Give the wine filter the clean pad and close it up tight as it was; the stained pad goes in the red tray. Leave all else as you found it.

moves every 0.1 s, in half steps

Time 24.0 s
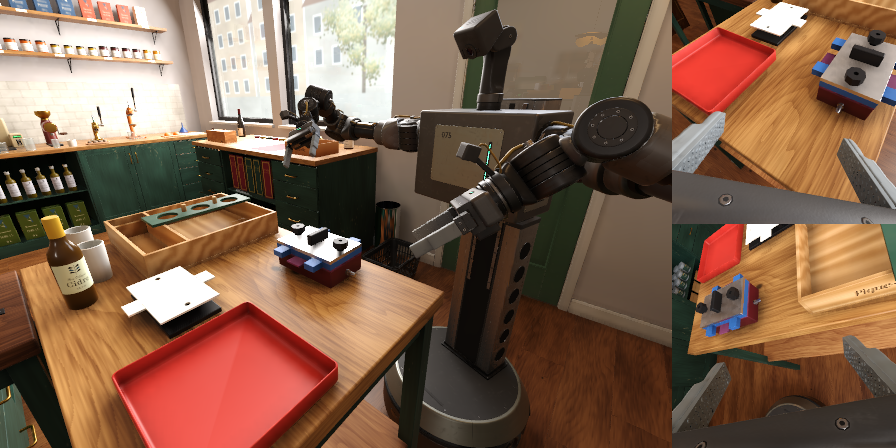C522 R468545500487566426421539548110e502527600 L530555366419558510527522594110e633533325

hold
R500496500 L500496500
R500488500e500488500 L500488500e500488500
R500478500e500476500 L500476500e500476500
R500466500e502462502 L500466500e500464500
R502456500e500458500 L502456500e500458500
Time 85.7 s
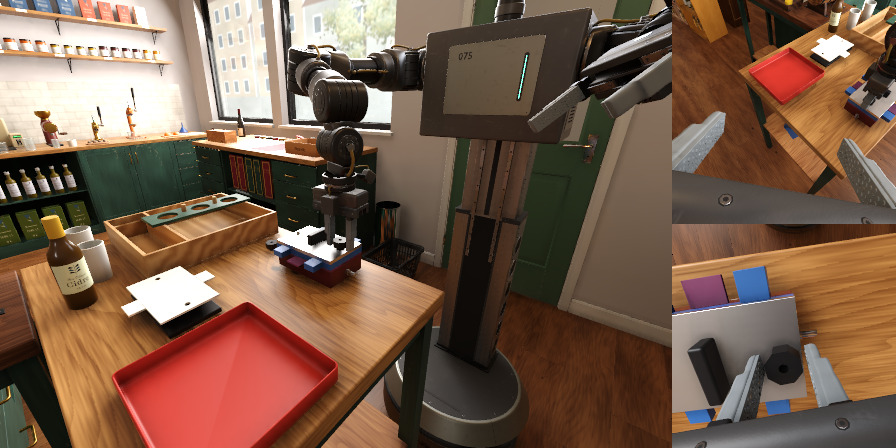C522 R500574402500600500580500440040e483483455 L567506347420558487500522598110e677484336

hold
hold
R500500500500498500460
R500500500500496500500
R500500500500488500500
R500500500500474500500
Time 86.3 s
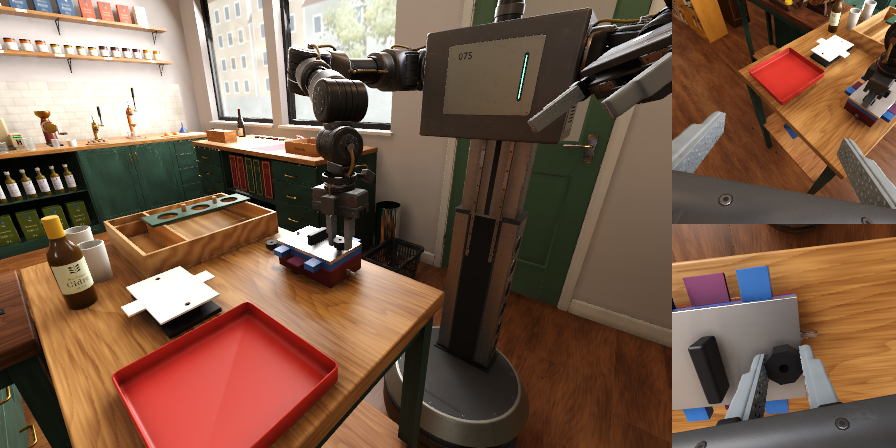C522 R500574402500600500583500445031e483483455 L567505347420558487500522598110e677484336

R500500500500438500500
R500500500500402500500
R500500500500382500500e501470492
R500500500500378500500
R500500500500378500500
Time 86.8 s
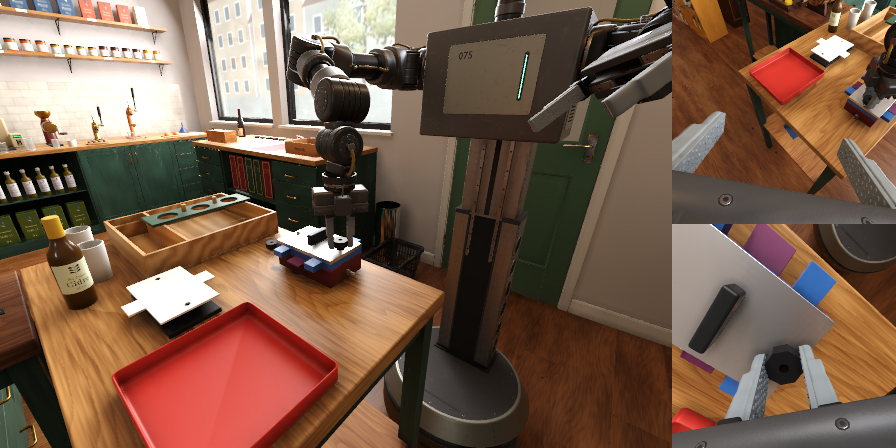C522 R500574402500600500597500526031e484478454 L567505347420558487500522598110e677483336

R500500500500378500500e509470491
R500500500500376500500
R500500500500376500500
R500498500500378500500
R500498500500376500500
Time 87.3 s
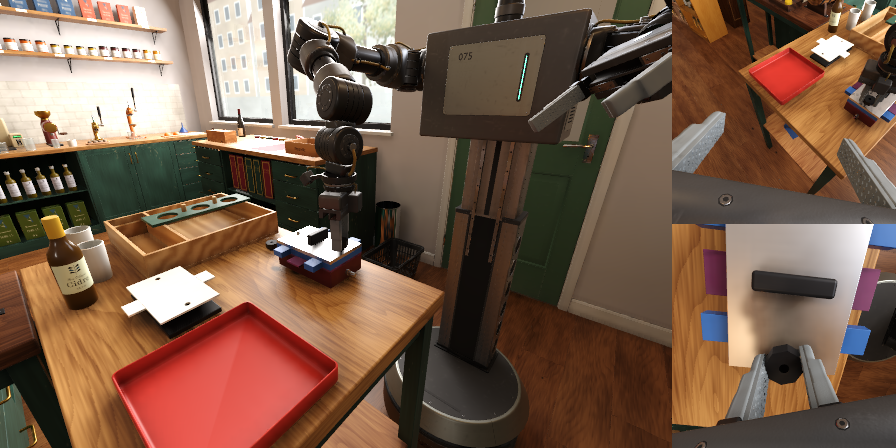C522 R500574402500600500527500596031e486471452 L567505347420558487500522598110e677484336

R500498500498376500500e504484498
R500498500498376500500e498496502
R500498500500376500500
R500498500498376500500e500500500
R500498500498376500500e496500504
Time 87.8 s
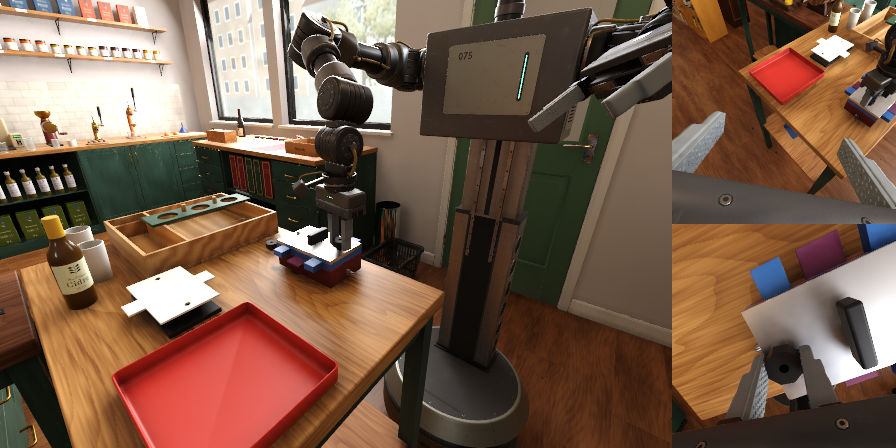C522 R500574402500600500430500572031e487469451 L567505347420558487500522598110e677484336

R500498500500378500500e498502502
R500498500500376500500e498502502
R500498500498376500500
R500498500498376500500e498498502
R500498502500378500500e498500502
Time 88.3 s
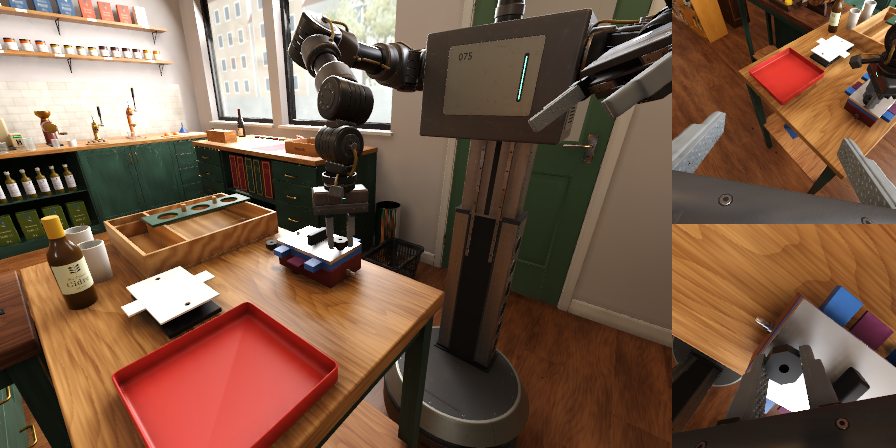C522 R500574402500600500403500476031e487469451 L567505347420558487500522598110e677484336

R500498502500378500500e498500502
R500498502500376500500e498500502
R500498500500376500500e500498500
R500498500500376500500e498498502
R500498500498378500500
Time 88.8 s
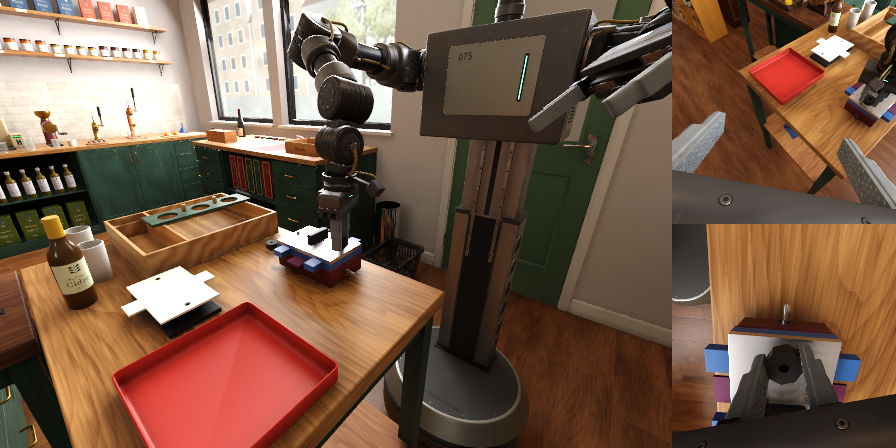C522 R500574402500600500471500404031e487469451 L567505347420558487500522598110e677484336

R500498500500384500500
R500498500500424500500
R500498500498464500500
hold
hold
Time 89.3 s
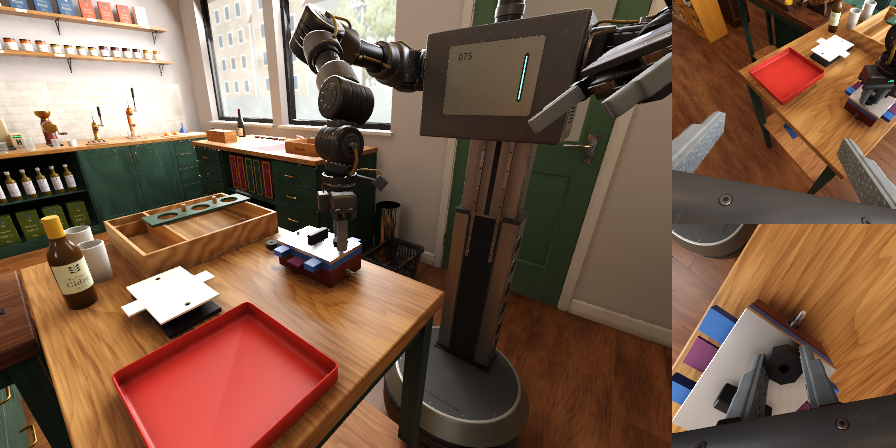C522 R500574402500600500515500401031e489466450 L567505347420558487500522598110e677484336

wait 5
R500496500500502500510
hold
R500496500500512500500
R500498500500526500500
R500500502500562500500
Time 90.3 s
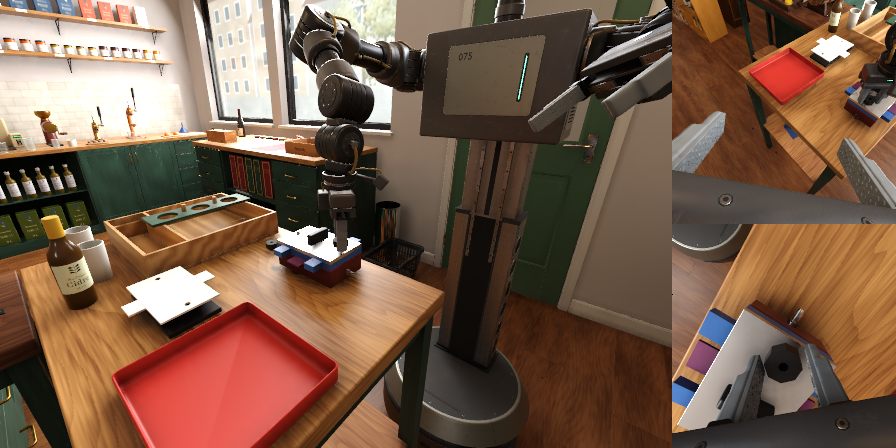C522 R500573402500600500510500401041e488467450 L567505347420558487500522598110e677484336

R500502502500598500500
R500500500500620500500
R500500500500622500500
R500500500500622500500
R500500502500622500500
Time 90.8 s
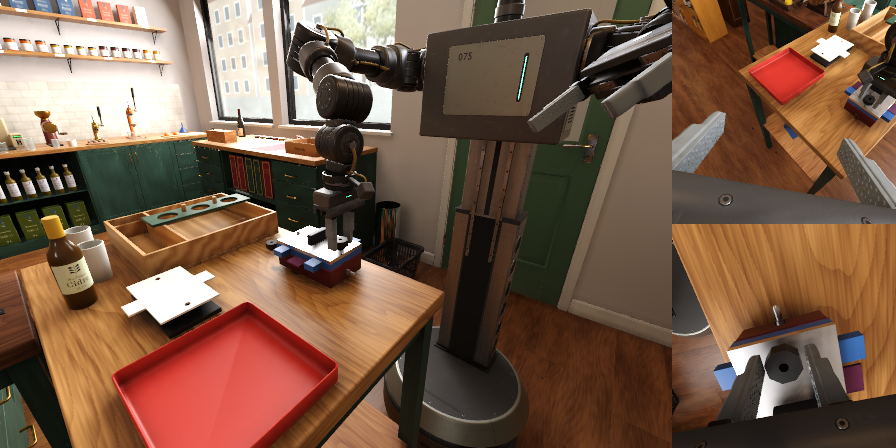C522 R500573402500600500425500434041e485473453 L567505347420558487500522598110e677484336

R500500500500624500500
R500500500500622500500
R500500500500624500500
R500502502500622500500e496512504
R500500502500622500500e496504500
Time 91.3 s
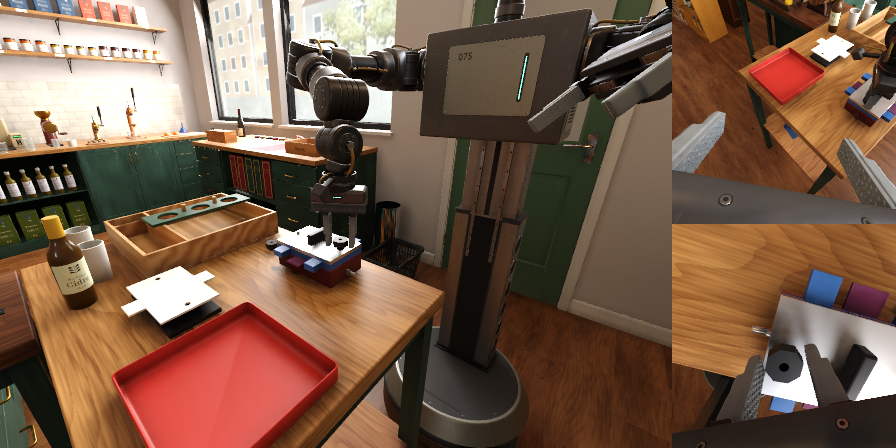C522 R500573402500600500402500521041e483480455 L567505347420558487500522598110e677484336

R500500500500622500500e500498500
R502498500500624500500e498502498
R500500500500624500500e500498498
R500498500500624500500e498500498
R500502502500622500500e500500500
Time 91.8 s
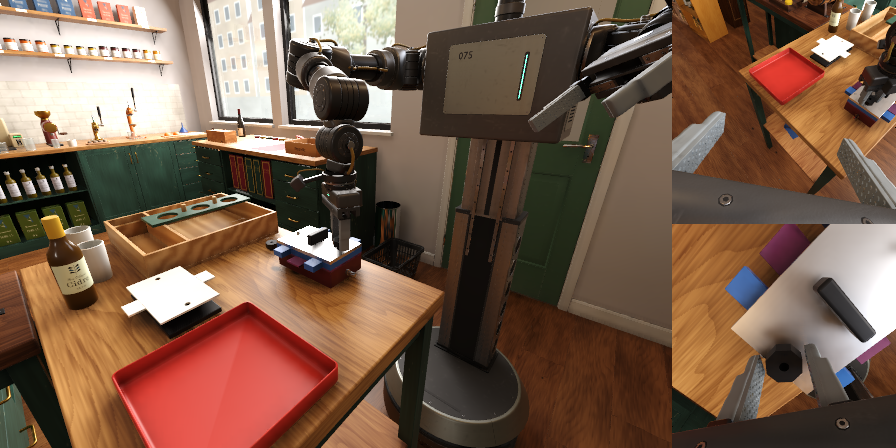C522 R500573402500600500479500598041e483480455 L567505347420558487500522598110e677483336

R500500500500622500500e500504500
R500498500500624500500e500496498
R500500500500624498500e500500500 Le500498500
R500500500500622498500e502496498 Le500500498
R500500500500624500500
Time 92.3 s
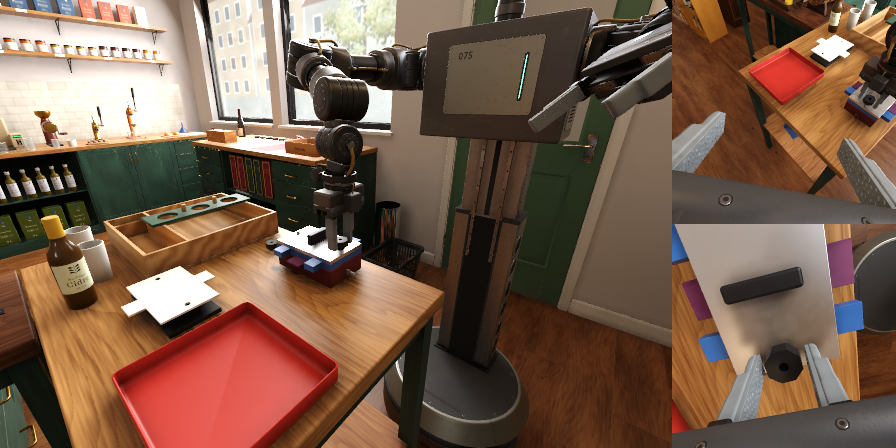C522 R500573402500600500566500575041e483480455 L567505347420558487500522598110e677483336

R500500502500622500500e502500498 Le500502498
R500500502500622500500e498500498
R500498500500624498500e500492500
R502502500500624498500
R500500500500616500500e498514502
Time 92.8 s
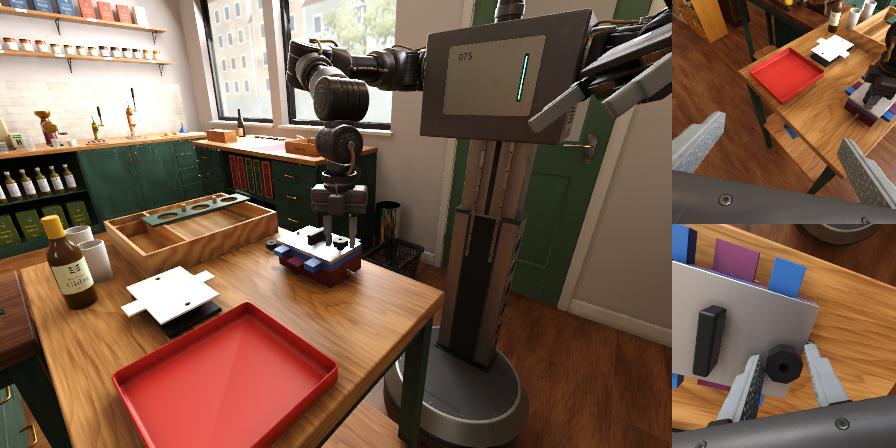C522 R500573402500600499596500472041e483480455 L567506347420558487500522598110e677484336

R500500502500578500500
hold
R500500500500506500500
hold
R500500500
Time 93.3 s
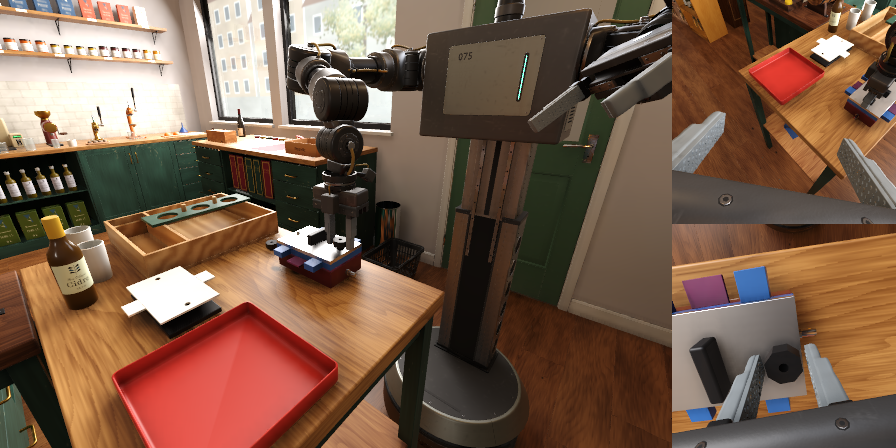C522 R500573402500600500581500441041e483482455 L567505347420558487500522598110e677484336

hold
hold
hold
R500502502
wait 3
R500498500500500500460
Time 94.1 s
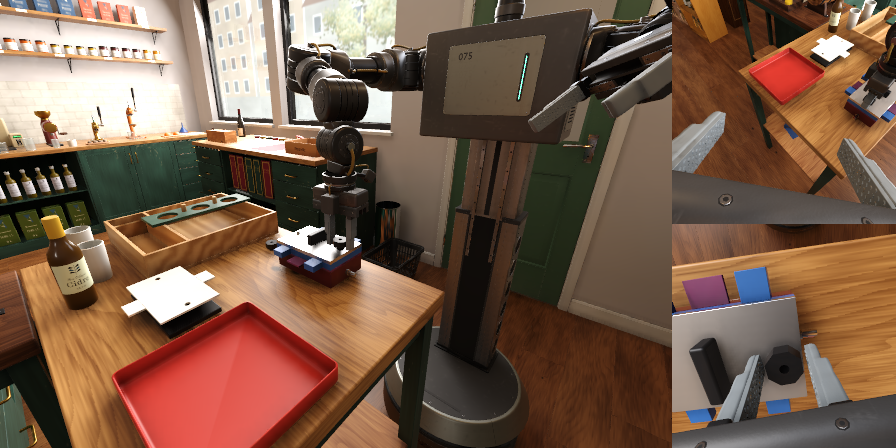C522 R500574402500600500581500441041e483482456 L567505347420558487500522598110e677484336

R500498500500498500500
R500500500500488500500
R500500500500474500500
R500500500500438500500
R500500500500404500500e502476494
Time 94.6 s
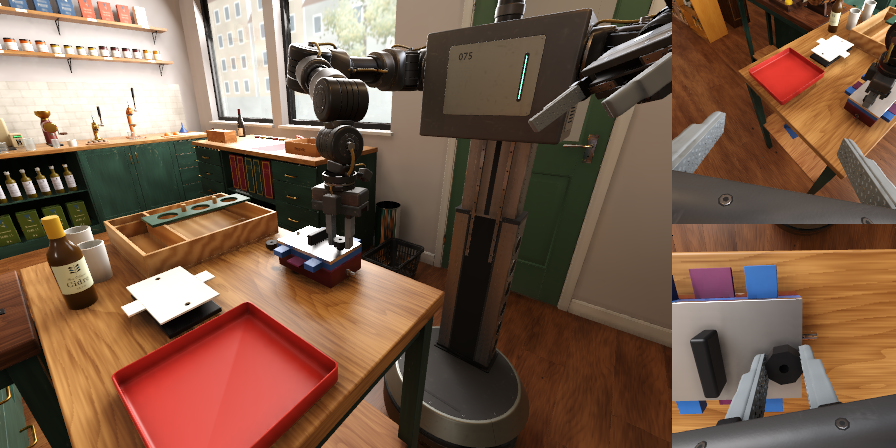C522 R500574402500600500590500457031e483481455 L567505347420558487500522598110e677484336

R500500500500380500500
R500500500500378500500
R500500500500376500500e509468491
R500500500500378500500
R500500500500376500500
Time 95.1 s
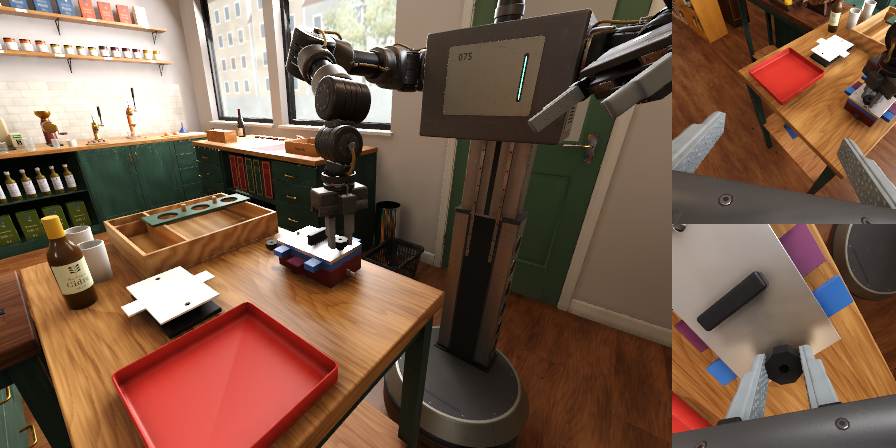C522 R500573402500600500584500554031e485474453 L567505347420558487500522598110e677484336

R500500500500376500500
R502500500500376500500e513470489
R502500500500376500500e508482493
R502500500500376500500
R502500502500378500500e500500500
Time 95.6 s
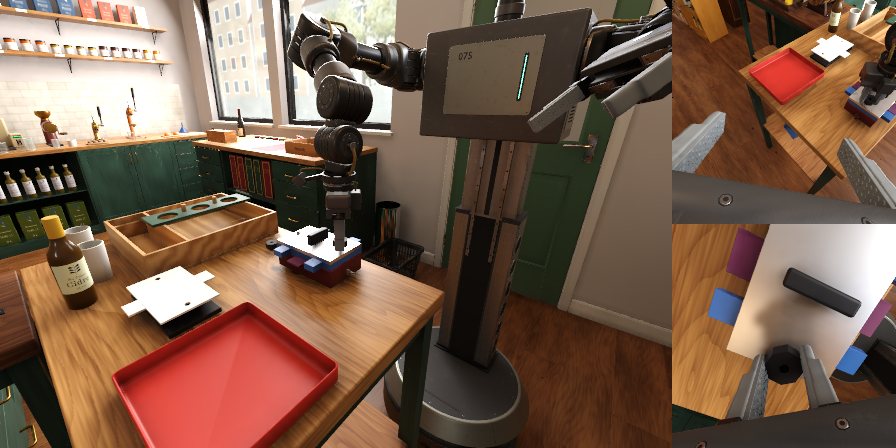C522 R500573402500600500495500600031e487469451 L567505347420558487500522598110e677483336

R502500502498378500500e498502502
R502500502500378500500e498500502
R502500502500378500500e498500502
R502500502498376500500e498500502
R500500502498376500500e498500502
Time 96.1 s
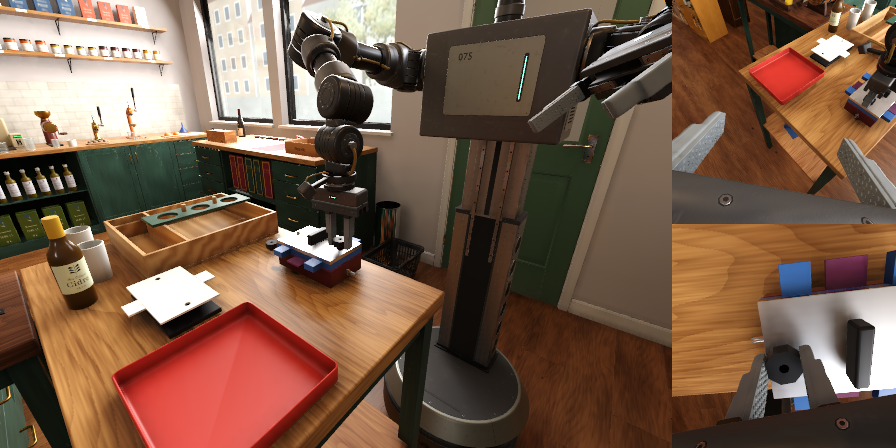C522 R500573402500600500412500547031e487469451 L567506347420558487500522598110e677484336

R500500502500376500500e498500502
R500500502500376500500e498498502
R500500502498376500500e494506504
R500500502500378500500
R500500502500378500500e498500502
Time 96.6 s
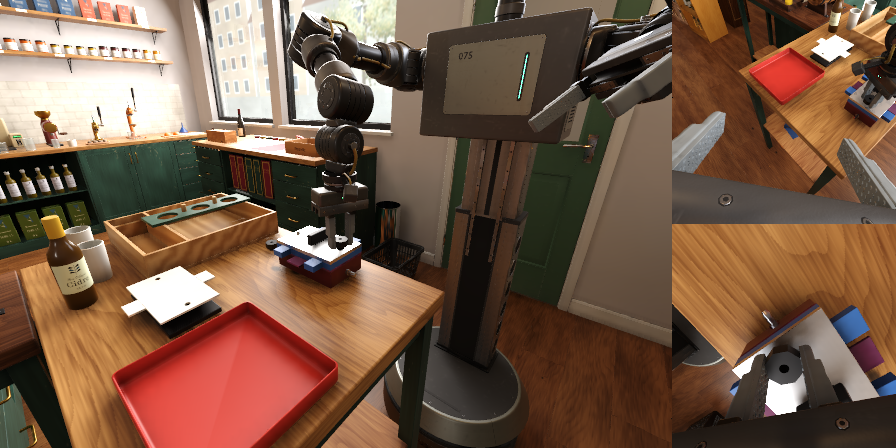C522 R500573402500600500415500448031e488468451 L567505347420558487500521598110e677483336

R500500502498378500500e496502504
R500500502500378500500e496502504
R498500502500376500500
R498500502500384500500
R498500502500422500500
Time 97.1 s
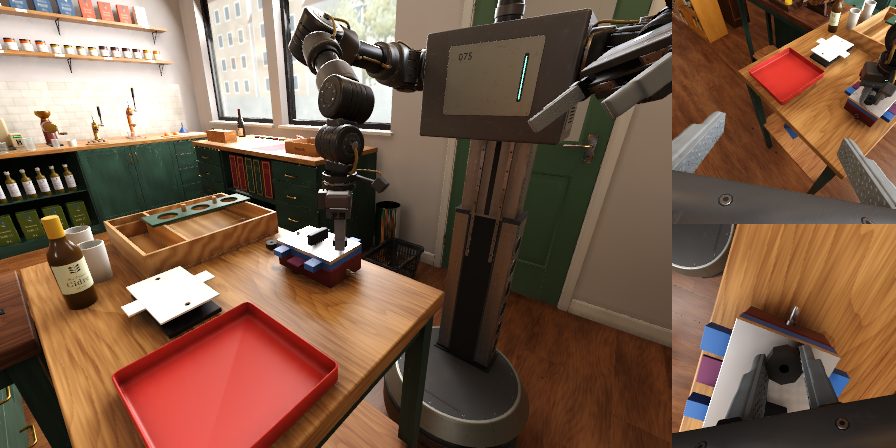C522 R500573402500600500500500400031e489467450 L567505347420558487500522598110e677484336

R498500502500466500500
hold
hold
hold
R498500500500500500510
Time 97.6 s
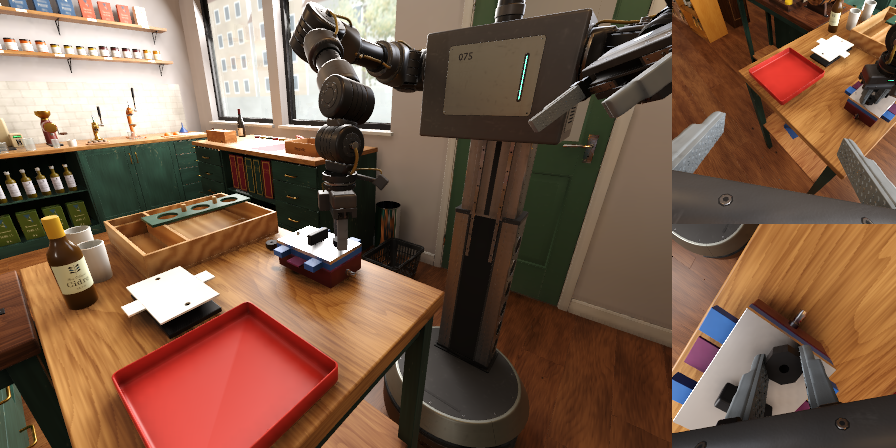C522 R500573402500600500515500401031e489466450 L567505347420558487500522598110e677484336

R498500500500502500500
R498500500500512500500
R500500500500528500500
R500500500500564500500
R502500500500596500500
